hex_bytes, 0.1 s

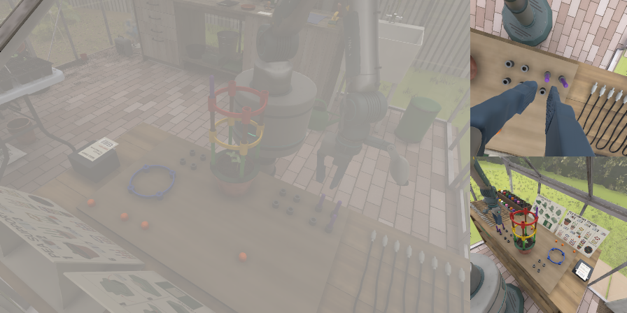R 301 560 538, -1 100 1, 86 1 -51, 21. Base. Camera 1533, 3 66 75, 100 -4 0

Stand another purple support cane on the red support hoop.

7FB808898800800800C2D800800800
